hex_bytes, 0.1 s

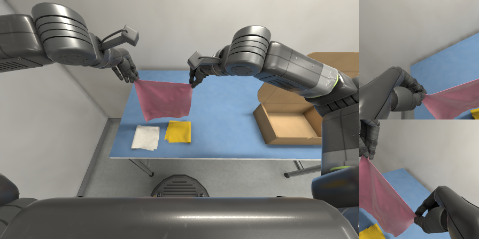R 48 300 355, -21 97 9, -32 -15 93, 0, tips 12 43 124, 17 51 125, 6 45 63, -10 43 56, -22 42 51. L -163 277 358, 15 98 10, 11 9 -99, 0, tips 17 -51 122, 23 -56 127, 5 -41 122, -13 -47 122, -28 -49 110. Base. Head 0 54. Camera 1374, 0 83 55, 100 0 0

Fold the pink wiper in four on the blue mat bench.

8117F97D67EE7EB885FFF8008008008008008008008008008008008008008008007EC81E8127E57FD849FFF800800800800800800800800800800800800800800800800800800800800
